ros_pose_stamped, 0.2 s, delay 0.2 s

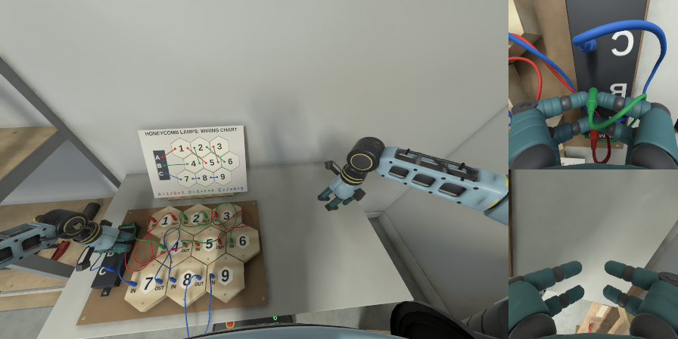R 403 -301 171, -2 -1 -100, 34 -94 0, 25, tips 18 -20 109, 19 21 109, -19 20 109, -19 -19 109. L 371 441 40, 6 -7 -100, 6 100 -7, 5, tips 19 9 107, 19 -12 108, -19 -5 109, -19 5 109. Base. Head -5 48. Camera 132 -6 671, 67 -6 -74, -9 -100 0
right_pose: {position: {x: 0.4033, y: -0.3005, z: 0.1712}, orientation: {x: 0.985, y: 0.175, z: -0.009, w: 0.001}}
right_gripper: {position: 0.0246}
right_thumb: {thumb_x: 0.0185, thumb_y: -0.0202, thumb_z: 0.1087}
right_index: {index_x: 0.0186, index_y: 0.0206, index_z: 0.1085}
right_middle: {middle_x: -0.0186, middle_y: 0.0202, middle_z: 0.1089}
right_ring: {ring_x: -0.0186, ring_y: -0.0194, ring_z: 0.1088}
left_pose: {position: {x: 0.3712, y: 0.4411, z: 0.0400}, orientation: {x: 0.027, y: 0.999, z: -0.036, w: 0.031}}
left_gripper: {position: 0.0047}
left_thumb: {thumb_x: 0.0186, thumb_y: 0.0093, thumb_z: 0.1067}
left_index: {index_x: 0.0186, index_y: -0.0116, index_z: 0.1077}
left_middle: {middle_x: -0.0186, middle_y: -0.0045, middle_z: 0.1091}
left_ring: {ring_x: -0.0186, ring_y: 0.0046, ring_z: 0.1092}
base: {forward: 0.0000, left: 0.0000, turn_left: 0.000}
head: {pan: -0.087, tilt: 0.837}

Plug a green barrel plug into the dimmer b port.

right_pose: {position: {x: 0.4029, y: -0.3009, z: 0.1713}, orientation: {x: 0.985, y: 0.175, z: -0.009, w: 0.001}}
right_index: {index_x: 0.0186, index_y: 0.0208, index_z: 0.1086}
right_middle: {middle_x: -0.0186, middle_y: 0.0202, middle_z: 0.1088}
right_ring: {ring_x: -0.0186, ring_y: -0.0188, ring_z: 0.1082}
left_pose: {position: {x: 0.3711, y: 0.4418, z: 0.0413}, orientation: {x: 0.027, y: 0.998, z: -0.036, w: 0.032}}
left_gripper: {position: 0.0000}
left_thumb: {thumb_x: 0.0186, thumb_y: 0.0044, thumb_z: 0.1102}
left_index: {index_x: 0.0186, index_y: 0.0014, index_z: 0.1052}
left_middle: {middle_x: -0.0186, middle_y: 0.0085, middle_z: 0.1041}
left_ring: {ring_x: -0.0186, ring_y: -0.0084, ring_z: 0.1042}
base: {forward: -0.0002, left: 0.0000, turn_left: 0.000}
